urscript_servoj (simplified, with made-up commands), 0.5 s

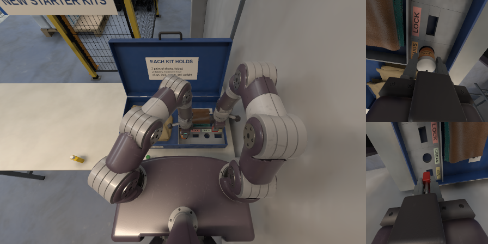R joints 0 24 56 88 -1 13 -89, 379 -190 976, -1 0 -100, 100 0 -1, 19. L joints -32 64 17 90 -1 8 -57, 384 -16 886, 1 0 -100, -100 1 -1, 45. Torso joints 892. Base. Head 0 62. Camera 7 -2 1749, 47 0 -88, 0 -100 0
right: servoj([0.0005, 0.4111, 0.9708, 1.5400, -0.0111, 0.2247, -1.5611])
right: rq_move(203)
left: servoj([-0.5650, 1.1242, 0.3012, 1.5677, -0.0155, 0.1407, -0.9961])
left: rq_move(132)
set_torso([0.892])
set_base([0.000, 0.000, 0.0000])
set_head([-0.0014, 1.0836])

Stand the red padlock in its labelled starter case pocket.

right: servoj([0.0006, 0.4102, 0.9706, 1.5407, -0.0114, 0.2251, -1.5608])
right: rq_move(224)
left: servoj([-0.5675, 1.1276, 0.3013, 1.5636, -0.0159, 0.1401, -0.9931])
left: rq_move(145)
